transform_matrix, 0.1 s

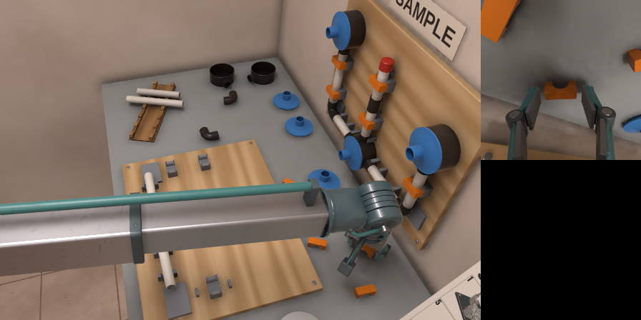R 1093 -54 878, 26 20 -95, -62 79 0, 52. Base. Camera 682 -455 1662, 20 66 -72, 96 -28 1
matrix: -0.744 -0.616 0.257 1.093 -0.582 0.788 0.201 -0.054 -0.326 0.000 -0.945 0.878; gripper: 0.052
base: 0.000 0.000 0.000

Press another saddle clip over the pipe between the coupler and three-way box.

matrix: -0.745 -0.616 0.257 1.093 -0.583 0.788 0.201 -0.053 -0.326 0.000 -0.945 0.873
